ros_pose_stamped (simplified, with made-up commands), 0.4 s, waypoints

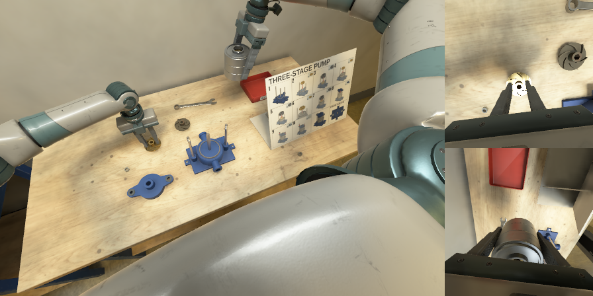R 636 -378 236, 2 24 -97, -100 9 0, 95. L 620 41 32, 0 0 -100, -10 -100 0, 36. Base. Head -28 60. Camera 119 -35 689, 44 -23 -87, -47 -88 0
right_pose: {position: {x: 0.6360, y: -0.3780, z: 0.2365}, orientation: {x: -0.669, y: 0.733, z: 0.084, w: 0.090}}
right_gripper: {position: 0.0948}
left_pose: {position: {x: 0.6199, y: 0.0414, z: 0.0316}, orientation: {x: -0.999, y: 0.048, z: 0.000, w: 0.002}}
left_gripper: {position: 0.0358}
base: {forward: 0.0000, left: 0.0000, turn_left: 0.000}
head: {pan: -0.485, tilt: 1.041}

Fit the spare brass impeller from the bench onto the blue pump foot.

right_pose: {position: {x: 0.6356, y: -0.3781, z: 0.2420}, orientation: {x: -0.668, y: 0.733, z: 0.085, w: 0.092}}
right_gripper: {position: 0.0846}
left_pose: {position: {x: 0.6194, y: 0.0416, z: 0.0391}, orientation: {x: -0.999, y: 0.048, z: -0.001, w: -0.004}}
left_gripper: {position: 0.0043}
head: {pan: -0.484, tilt: 1.041}
